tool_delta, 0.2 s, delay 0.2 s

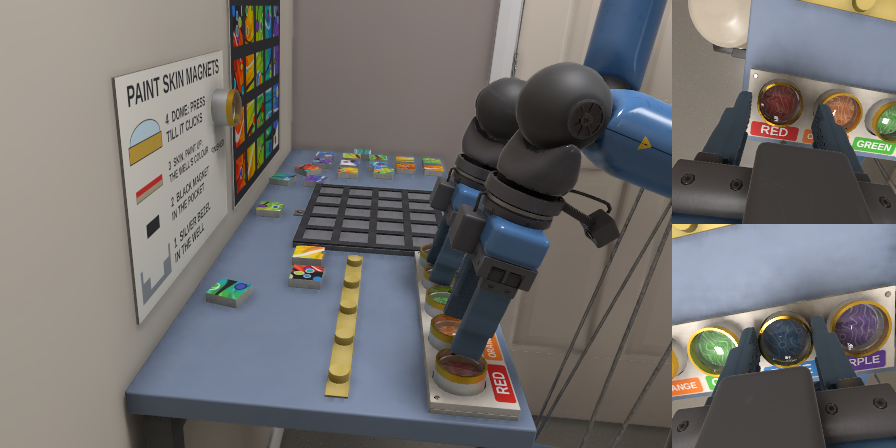R 156 325 689, -26 97 2, 9 0 100, 50. L 139 290 480, -25 97 2, 9 0 100, 59. Base. Camera 362, 1 36 93, 100 -4 0

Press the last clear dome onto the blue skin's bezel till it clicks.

R498501507500499500490 L502499502500500500500
